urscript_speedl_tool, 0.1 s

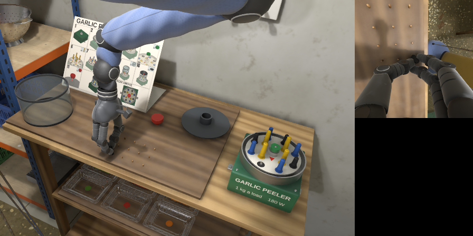R -179 705 711, 0 98 -18, -51 -16 -85, 0, tips 0 -9 175, 15 16 179, -15 -1 173. Camera 752, 4 63 78, 100 -7 0

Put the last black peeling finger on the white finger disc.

speedl(in_tool([0.070, 0.000, -0.100, 0.03, 0.04, -0.26]), a=5)
rq_move(255)
set_thumb([0.000, 0.000, 0.000])
set_index([0.000, -0.011, -0.010])
set_middle([0.000, 0.000, 0.000])
